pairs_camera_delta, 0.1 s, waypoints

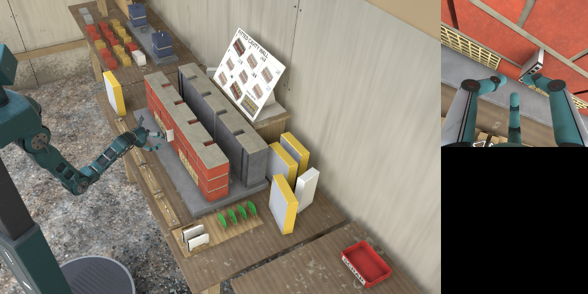R -303 -36 2017, 74 10 66, 48 62 -63, 35, tips 0 -26 152, 22 13 152, -22 13 152. Base. Camera 2245, 0 -73 -68

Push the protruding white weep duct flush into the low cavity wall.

position x=+36 y=-13 z=+13 rotation rx=-0.1 ry=+0.3 rz=+0.1 grip=-1 thumb thumb_x=+0 thumb_y=-1 thumb_z=+0 index index_x=+0 index_y=+0 index_z=+0 middle middle_x=-1 middle_y=+0 middle_z=+0 | base forward=+0 left=+0 turn_left=+0.0
